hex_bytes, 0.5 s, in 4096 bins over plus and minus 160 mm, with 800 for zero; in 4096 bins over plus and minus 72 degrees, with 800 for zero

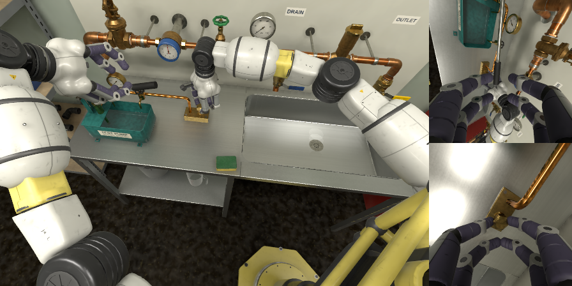R -43 877 772, -3 99 10, -42 -10 90, 29, tips 28 -27 234, 29 27 234, -29 10 228, -29 -10 228. L -327 536 594, 35 71 61, -14 -60 79, 38, tips 29 32 234, 29 -31 234, -29 -31 234, -29 31 234. Camera 965, 0 85 53, 100 -1 0

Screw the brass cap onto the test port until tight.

87F6ED7E77FE793D80ED88008008008008008008008008008008008007FF801801800800800CFA800800800800800800800800800800800800
